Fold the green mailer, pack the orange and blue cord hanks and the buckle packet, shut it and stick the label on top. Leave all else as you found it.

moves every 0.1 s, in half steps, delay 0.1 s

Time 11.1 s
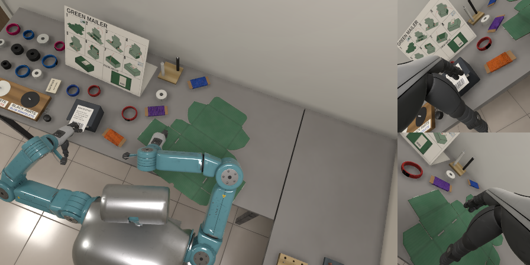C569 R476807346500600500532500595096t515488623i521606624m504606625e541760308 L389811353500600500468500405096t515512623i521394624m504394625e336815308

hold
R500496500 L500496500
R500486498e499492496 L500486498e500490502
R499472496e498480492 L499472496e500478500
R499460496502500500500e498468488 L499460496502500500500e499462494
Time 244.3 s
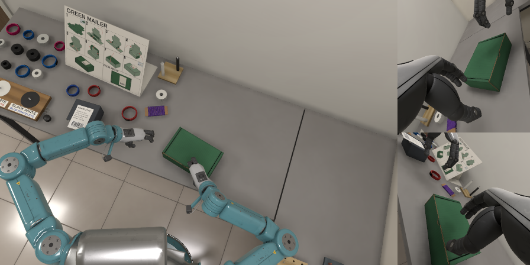C569 R513806319492597525471474592060t515509624i521584625m505584626e587786252 L460806351517598506406518470060t515491624i521416626m504416625e365762311

L437502510502474498500t500487500i500511500m500512500
L421504513502466498500t500489500i500512500m500512500
L413504515502462498500t500498500i500504500m501500500
L411504515503462495500t500492498i500507498m500503499
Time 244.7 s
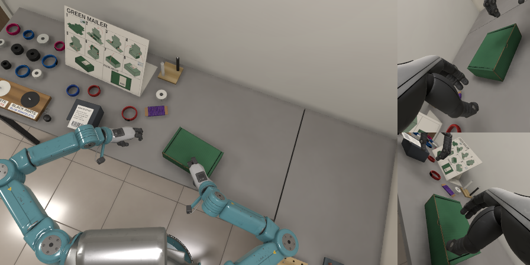C569 R513806319492597525470474592060t515509624i521584625m505584626e587786252 L448806353517598509413519454037t515479624i521426626m504428625e356762304

L409504514505462495500t500501500i500503500m500502500
L409504514507462495500t500498500i500504500m500504500
L407504512509464492500t500499501m500503501
L406506510513466491500t500494499i500504499m500502499
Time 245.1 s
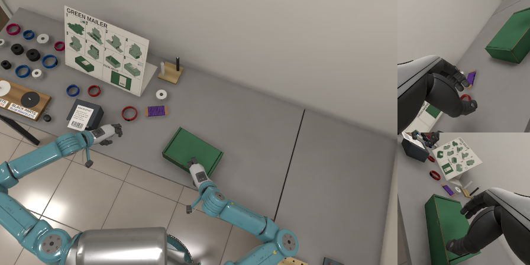C569 R513806319492597525470474592060t515509624i521584625m505584626e587786252 L427807357517597519432525431030t515477624i521432625m504431625e343760287

L406506508518468488500t501480495i500513496m500507498
L410508508520470488500t500501500i501500500m500501500
L422508505520476488500t500494499i500504500m500503500
L435508503520482490500t499509502i500492502m500497501
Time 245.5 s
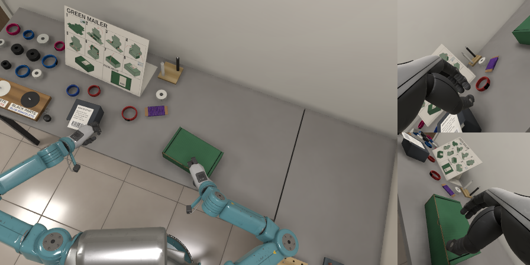C569 R513806319492597525470474592060t515509624i521584625m505584626e587786252 L410808359519593533450538422012t516465622i521440623m504435624e337758276

L441506501520484490500t500505502
Re500500500 L447506500520486490500i500495501m500498501e490504461
L449506502520488490500t500503501
L449506502522488489500
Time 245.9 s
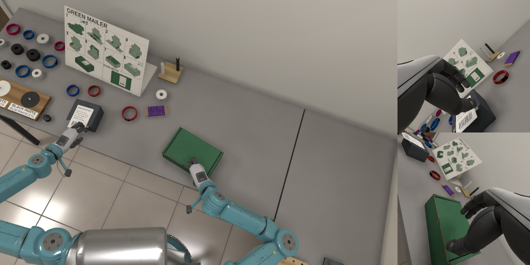C569 R513806319492597525470474592060t515509624i521584625m505584626e587786252 L397810360521585548462552424025t515473624i521433625m504433625e335756266

L445510501524486489500
L441508499526486489500
L449508498522488489500
L459508500518492490500e499502496
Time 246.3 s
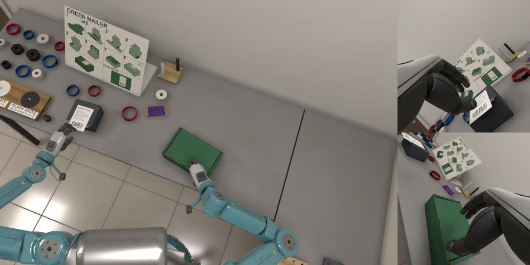C569 R513806319492597525470474592060t515509624i521584625m505584626e587786252 L386810361522574564474568431026t515474625i521433625m504433626e334761259

L476504501511496494500e499492504
hold
hold
hold
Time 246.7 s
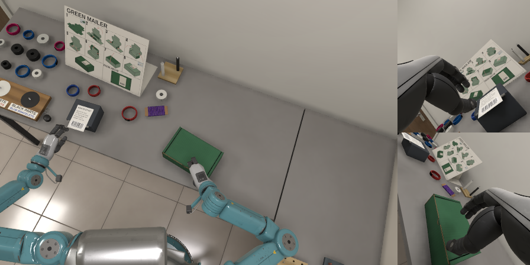C569 R513806319492597525471474592060t515509624i521584625m505584626e587786252 L380811361522567571480574436026t515474625i521433625m504433626e334760258

hold
L501516506
L502536512
L506560519
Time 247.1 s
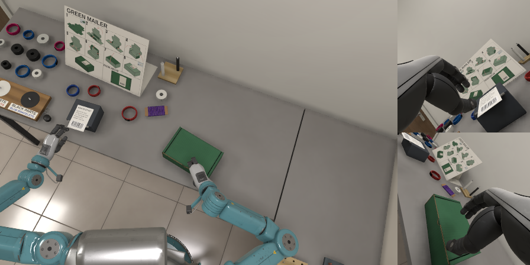C569 R513806319492596525470474592060t515509624i521584625m505584626e587786252 L380813362522567571480574436026t515474625i521433625m504433626e334760260

L505572524500498500500
L507562527
L508544529e521514557
L510524533e518516537
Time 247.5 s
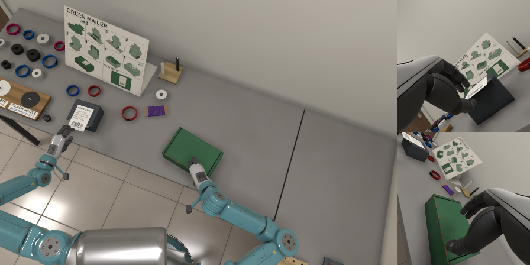C569 R513806319492597525471474592060t515509624i521584625m505584626e587786252 L381826367522567571481575436026t515474625i521433625m504433626e337761275

L511510537e514514528
L511500535
L508498529
L505498517
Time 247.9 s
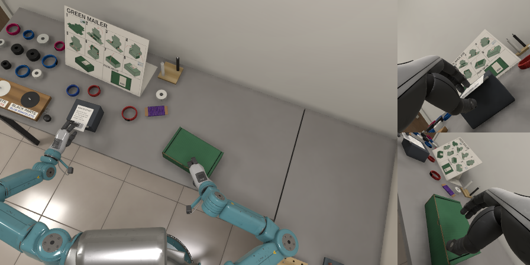C569 R513806319492597525470474592060t515509624i521584625m505584626e587786252 L384828374522567571481574436026t515474625i521433625m504433626e340764282

hold
hold
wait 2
Lt500494500i500505500m500505500
hold
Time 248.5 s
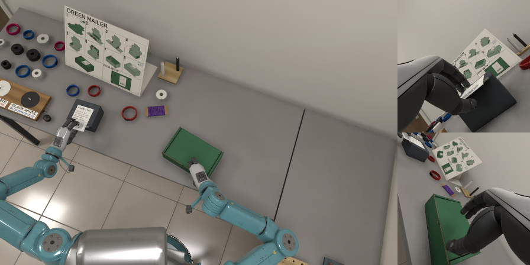C569 R513806319492597525470474592060t515509624i521584625m505584626e587786252 L384828376522567571481574436026t515474625i521433625m504433626e341764283

Lt500494500i500506500m500506500
Lt500495500i500506500m500506500
Lt500495500i500506500m500506500
Lt500495500i500506500m500506500
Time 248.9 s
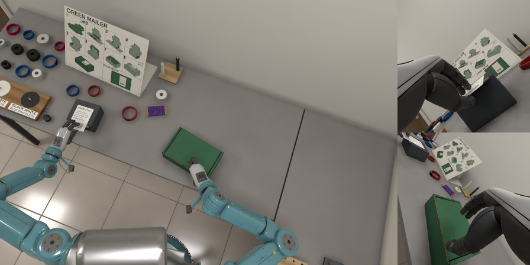C569 R513806319492597525471474592060t515509624i521584625m505584626e587786252 L384828376522567571481574436011t515467625i521440626m504440626e341764283

Lt500495500i500506500m500506500
Lt500495500i500506500m500501500
Li500501499m500501499
Lt500491497i500506497m500505497
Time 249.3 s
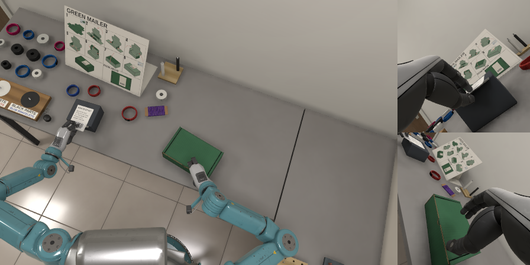C569 R513806319492596525470474592060t515509624i521584625m505584626e587786252 L384828375522567571481574436005t515464625i521445627m504443626e341764283

hold
Lt500491497i499508498m500507498
Lt501492498i499508498
Lt501491498i499509498m501507498
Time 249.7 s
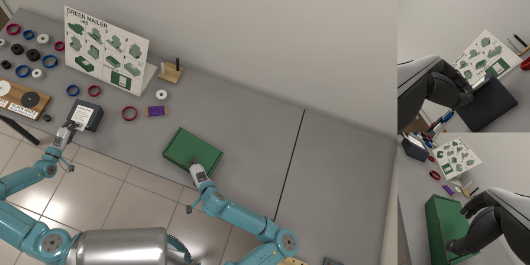C569 R513806319492596525471474592060t515509624i521584625m505584626e587786252 L384827376522566572481575437001t515462625i521446626m503445626e341764283

Lt501490497
L498504500t501488496i499509497
L498502500t501487495i499509496m500507497
L500500500
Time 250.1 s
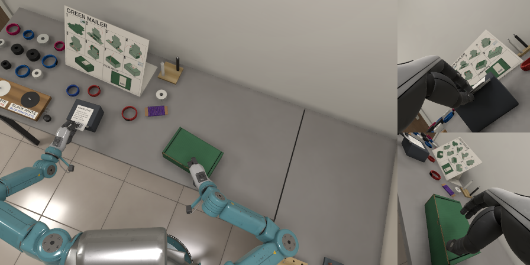C569 R513806319492596525471474592060t515509624i521584625m505584626e587786252 L384827376522566572481575437000t515461624i521447626m504445626e341764283

Lt501487496i499511496m500507497
Lt502487495i499512495
L498504498
Lt502486494i499513494m501508496
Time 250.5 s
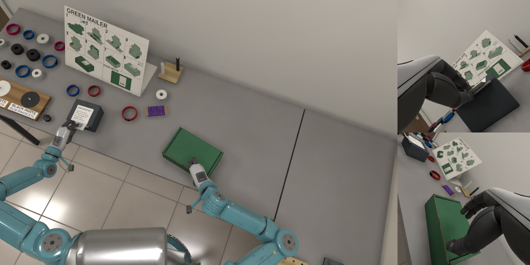C569 R513806319492597525471474592060t515509624i521584625m505584626e587786252 L384826376522566572481575437000t515459624i521447626m504446626e341764282

Lt502485494i499514494
R502500502t500503500i500497500m499497499 L498502498t502484494m501508496
R520500510495496497500t500509500i500492500m499491499 L497490496t502483494i499515494
R541502524489492496500t500513500i500488500m500488500 L496474493t502482493i498516493m501509496
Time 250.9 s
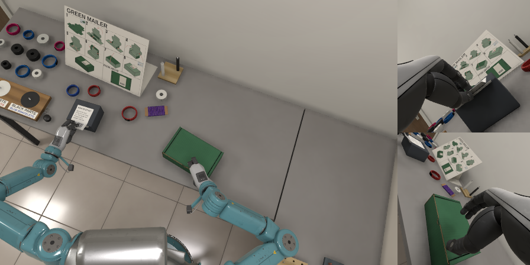C569 R514806319492597525470474592058t515510624i521583625m504582625e587786252 L384826376522566572481575437000t516459624i522447626m504446626e341764282

R569502539484490493500t500512500i500488500m500488500 L498452488
R589502548480486492500t500510500i500493500m500495500 L498432488t502480492m500508496
R598502554478484492500t500502500i500495500m500495500 L498412492t503479491i498516493
R596502554480484492500t500502500i500497500 L498402492
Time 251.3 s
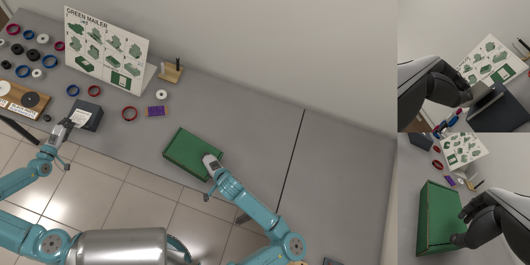C569 R529807327496599512461488591032t515524624i521570625m504570625e591779250 L383815374521567571481574436000t515458624i521449625m504448625e338761276

R578500544484488493500m500499500 L509416492500502500500t504478490i499518492
R555500530487490494500t501511498i500493498m500497499 L525440491t504477489i502519491m501508496
R530502517t499500500i500499500m500499500 L553468490500504500500
Rt500507498i500495499m500496499 L580488484502508502500t503475488i498519490m501509495
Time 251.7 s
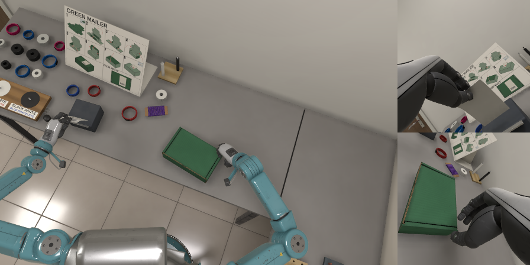C569 R544807335499600500453500588023t516529624i521565625m504567625e591775253 L387799372522567571480574436000t516458624i521449626m504448625e335757267

Rt499497501i500503501m500500501 L600500480502508502500
Rt500498501 L606502479500508502500t503473487i497520490
L610504480500510502500
Rm500501500 L610504480500510502500t503472486i497521489m500511494
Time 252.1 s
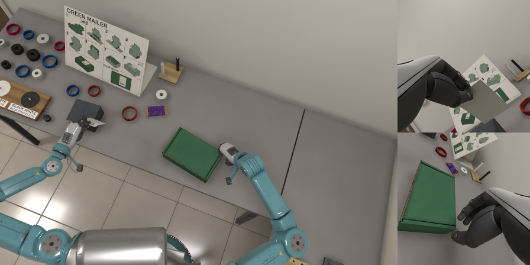C569 R545807335500600500453500588025t515527624i521567625m504567626e591775253 L408799368525567570475574438000t516458624i522449625m505448625e337759274

L610502480500508502500t504471485i497522488e535514573
L610502480500508502500t504470484e542512577
L610502480502510502500e550510580
L610504478500510502500t504468483i497523487m498512493e558516578
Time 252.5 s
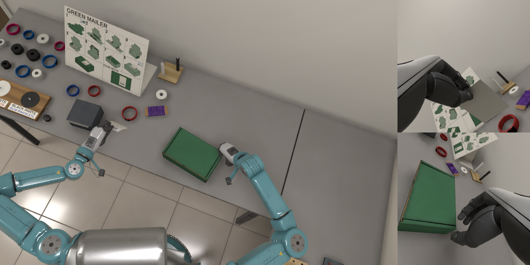C569 R545807335500600500453500588026t515526625i521567625m504567626e591775253 L431799364529567568470574440000t516458624i521449625m507448625e344762289

L610502478500508502500e566516579
L610504478500508502500t505467482i497525486e574516577
L610502480502510502500t505466480e581516572
L610502480500510502500e588518564
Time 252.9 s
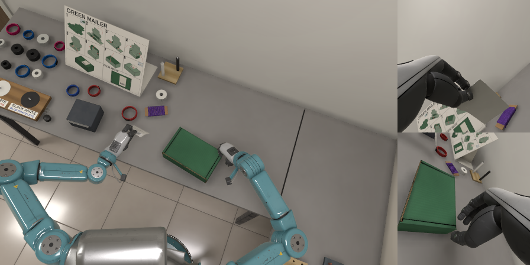C569 R545807335500600500453500588026t515526625i521567625m504567626e591775253 L454800359532567567465574442000t516458624i521449625m501449625e358765305

L610502478500508500500t505465480i497526485e593516557
L610502478500508500500e598516550
L610504478500508502500e600514543
L610504480502510502500e601514535
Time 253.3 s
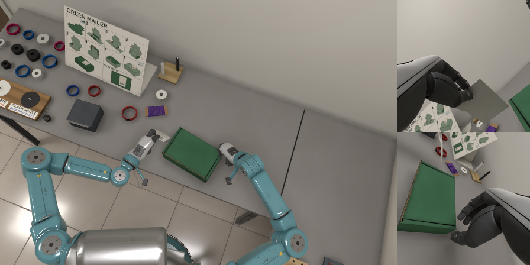C569 R545807335500600500453500588026t515526625i521567625m504567626e591775253 L478800355536567565461574445000t516458623i521449625m501449625e377768317

L610500480502510502500e601512525
L610500478500510502500e599512517
L608502479500508502500t504466480i497527484m504513492e600510511
L604504480500508502500e596508503
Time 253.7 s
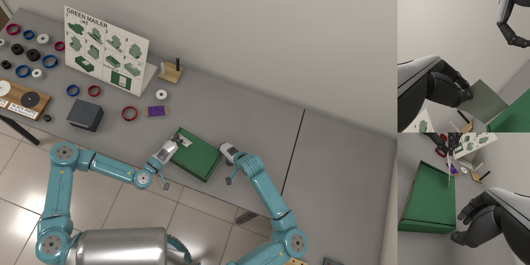C569 R545807335500600500453500588026t515526625i521567625m504567626e591775253 L501801350539567563457574448000t516458623i521449625m501449625e399771323

L586500483500508500500e577504499
L563500488500506500500e555500497
R500500500 L531500494e530502496
L510500498
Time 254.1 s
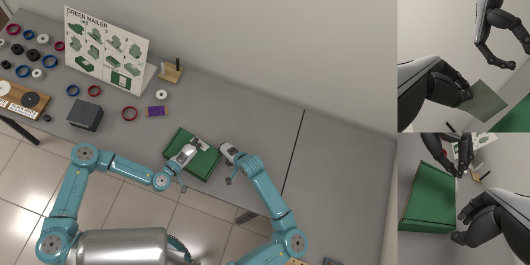C569 R545807335500600500453500588026t515526625i521567625m504567626e591775253 L517801347541567562454574450000t516458623i521449625m502449625e415772323

hold
hold
hold
L500500500497496496500t503466480
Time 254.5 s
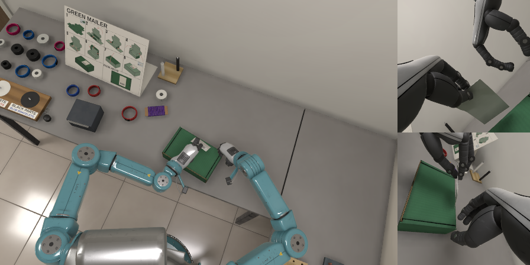C569 R545807335500600500453500588026t515526625i521567625m504567626e591775253 L518801347541567562454574450000t516458623i521449625m502449625e417772323

L500502498496490493500
L499510496494488491500
L499518496494490491500
L497528494497494494500
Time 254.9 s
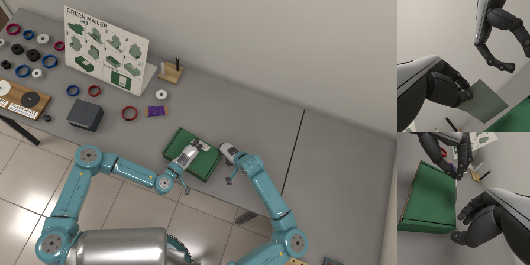C569 R545807335500600500453500588026t515526625i521567625m504567626e591775253 L518803346541567562461574445000t516458623i521449625m502449625e418775322

L494536491
L488540482e497522494
L485540476e495520495
L485538474e495522493
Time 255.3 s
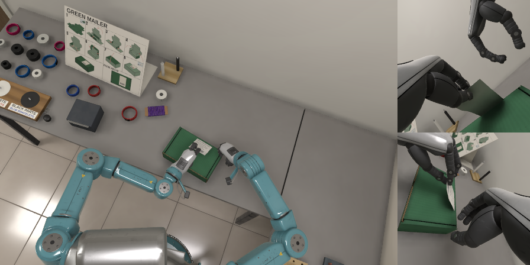C569 R545807335500600500453500588026t515526625i521567625m504567626e591775253 L516810344541567562463574444000t516458623i521449625m502449625e418780321

R498500502 L485536476t502466481e494522491
R486508511 L486540478e496524491
R470516524 L488540480e496524491
R451526540 L489540484e498524490
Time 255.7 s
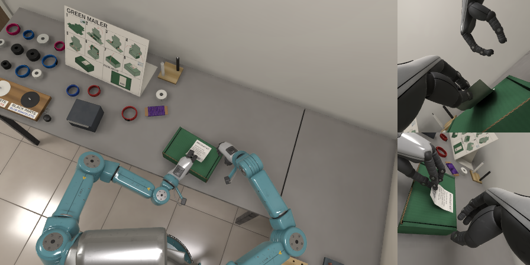C569 R543808337500600500453500588026t515526625i521567625m504567626e590775254 L513818339541567562463574444000t515458623i521449625m502449625e417785319

R437532551 L491534487e498520490
R427540555 L494522491e499512494
R429544553
R439548541
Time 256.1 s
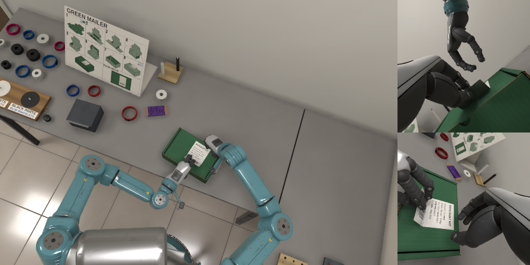C569 R529815347500600500453500588026t515526625i521567625m504567626e582779265 L511824336541567562463574444000t515458623i521449625m502449625e417789317

R454550525
R474546511
R490538502
R498520500
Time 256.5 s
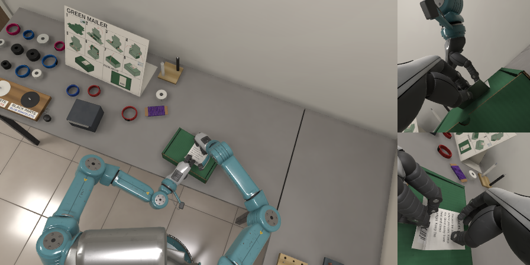C569 R521825352500600500453500588026t515526625i521567625m504567626e573784272 L511824336541567562463574444000t515458623i521449625m502449625e417789317

hold
Lt501466481i497528483m503514492
hold
hold
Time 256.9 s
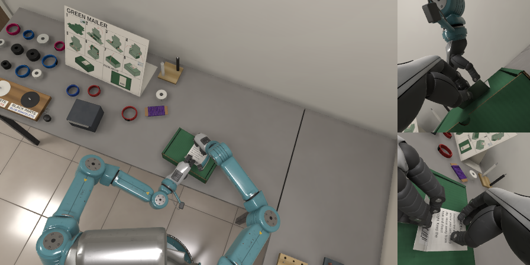C569 R521826352500600501453499588026t515526625i521567625m504567625e573785271 L511824336541567562463574444000t515458623i521449625m504449625e417789317

Ri501501500 Lt500482492i499515493m500507496
Rm500502500 Lt501500500i501500500m497500500
Rm500502501 Lt500501500i502499500m497499500
Lt501501500i503498500m498498500
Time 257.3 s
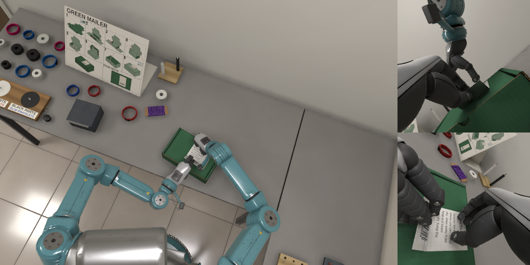C569 R521826352500600501453499588026t515526625i522567625m504567625e573785271 L511824336541567562463574444000t514459624i519448625m504448625e417789317

Lt501502500i501498500m499498500
Lt500502500i500497500m500497500
Lt500509500i500492500m500492500
Ri499500500m500502501 Lt500511500m501492500
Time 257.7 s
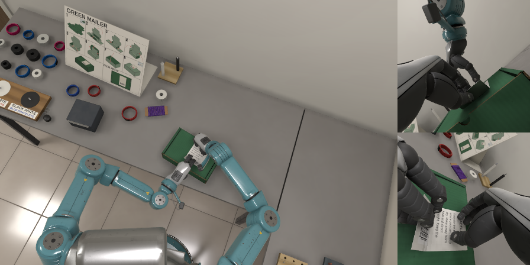C569 R521826352500600501453499588026t515526625i522567625m504567625e573785271 L511824336541567562463574444001t515461624i521445625m503445625e417789317

Rt500501499 Lt500511500
Lt500508500m501498500
hold
Rm500503501
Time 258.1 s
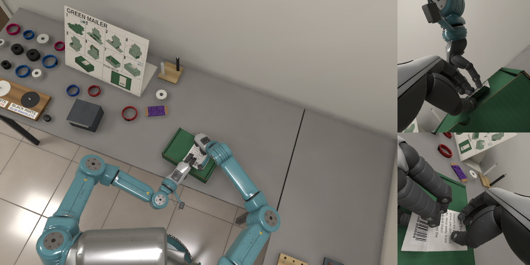C569 R521826352500600501453499588025t515527624i521567625m504567625e573785271 L511824336541567562463574444019t516472624i521439625m504438625e417789317

Rt500499501 L497500494t499502501
L491498485t499501501
Rm500503502 L485498476t500500501
L482496471t500499501
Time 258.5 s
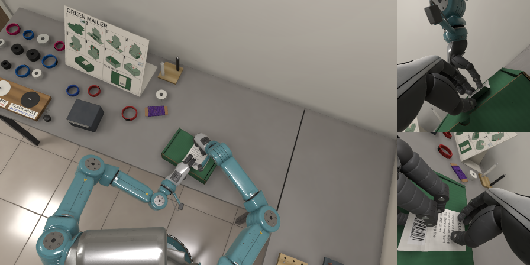C569 R521826352500600501453499588026t516526624i521567625m504567625e573785271 L510824335541567562463574444019t515473624i521439625m504438625e416789317

L484496472498502500500
L487496476494508503500t500498500
Rt498501499 L490498480491514508500t500498499e480478512
L491498483490518510500t500498499
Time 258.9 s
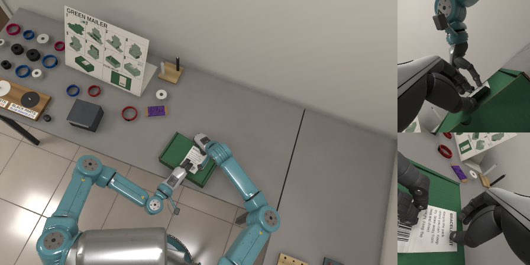C569 R521826352500600500453499588028t517526625i521567625m504569626e573785272 L507823330542569559460573444018t515472625i521439625m504438625e414790317

Rm500499499 L493498485490518510500t500498499
Rt497501500m500498499 L494500489490518510500t500498500
L496500489490520510500
L494500489490520510500
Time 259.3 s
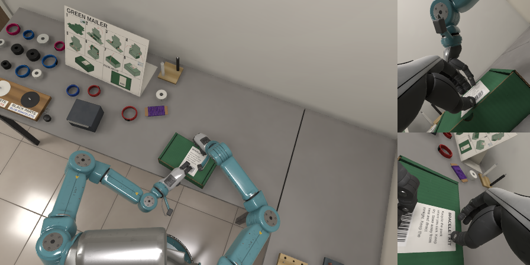C569 R521826352500600500453499588026t515526624i521567625m504568626e573785272 L506823326543576549447565445016t515469624i521439625m504438625e409784320

L492500489490518510500
Ri501500501 L492500489488518511500e482466510
L492498491490518510500e482464510
L494498491490518510500e483462509
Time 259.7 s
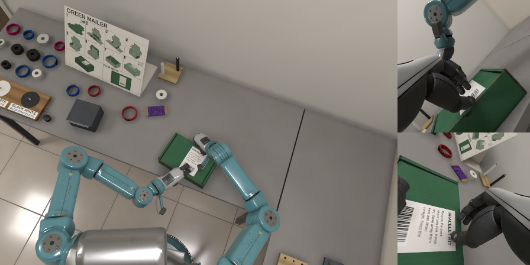C569 R521826352500600500453499588025t515527624i521567625m504568626e573785272 L504823323543582537436557449015t515469625i521439625m504438625e404778322

Ri500501500 L494512491491516508500e487478505
Rt499499501 L495534495493512505500e491502498
Ri500502500 L498552498e496524493
Rt500499501 L500560502498502502500e502536489
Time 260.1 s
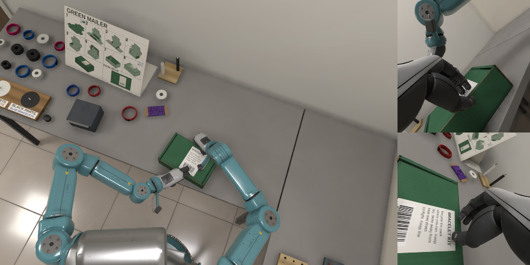C569 R521826352500600501453499588025t514527624i521567626m504568626e573785271 L503828321542586528428551453015t515469625i521439625m504438625e401774323

L503556504e504534491
Rt501498501i500499500 L501562506e507530493
R503504506t502497500 L503504506500500500500t500501500i501501500m501499503
hold
